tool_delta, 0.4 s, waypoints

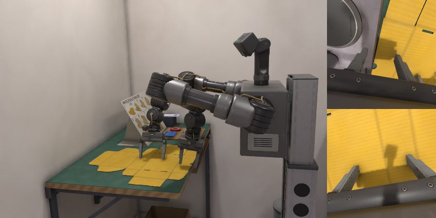R -82 535 1475, -12 92 -38, -96 0 29, 109. L 93 529 1346, -16 99 5, -94 -17 29, 62. Base. Camera 553, -1 20 98, 100 4 0

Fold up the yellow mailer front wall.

R492482511500498499501 L509499501500500501500 B500500500
